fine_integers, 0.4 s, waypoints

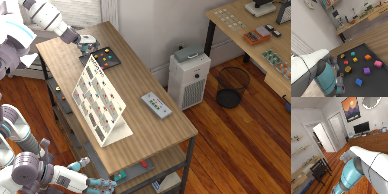R 653 -322 512, 41 70 -58, 88 -48 4, 119, tips 21 -14 152, 30 130 154, 6 130 155. L 141 726 27, 4 7 -100, -47 -88 -8, 13, tips 24 -35 134, 26 -81 136, 9 -54 93. Base. Camera 990 -926 1702, -18 63 -75, 95 30 2
65299,-32211,51165,-21060,-12754,-11117,11900,2132,-1357,15191,2994,12957,15361,576,13025,15452,14057,72587,2745,-29695,7520,-262,1257,2394,-3471,13374,2575,-8111,13554,869,-5427,9257,0,0,0

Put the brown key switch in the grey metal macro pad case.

65290,-32232,51148,-21064,-12753,-11109,11900,2124,-1353,15192,2996,12954,15362,572,13023,15453,13356,72108,2750,-28863,10356,-432,1262,2402,-3495,13372,2591,-8094,13513,867,-5423,9210,-1,23,-4
